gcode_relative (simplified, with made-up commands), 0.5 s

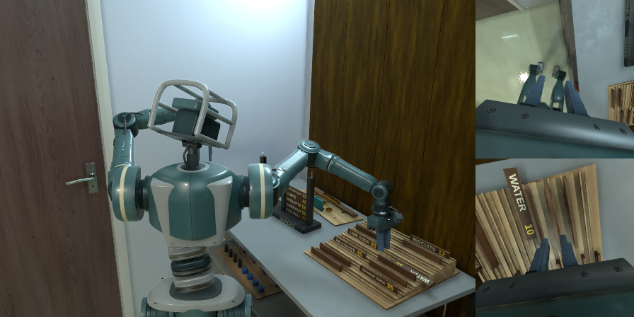R 99 -661 128, -15 -8 -99, -50 87 1, 21. L 416 -11 369, 0 0 -100, 0 -100 0, 36. Base. Camera -1221 -121 918, 95 -2 -32, -2 -100 -1

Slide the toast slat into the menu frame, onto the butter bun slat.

T1 G91 G1 X-20.9 Y-10.0 Z-42.8 A-0.3 B-0.1 C0.1 S20.9
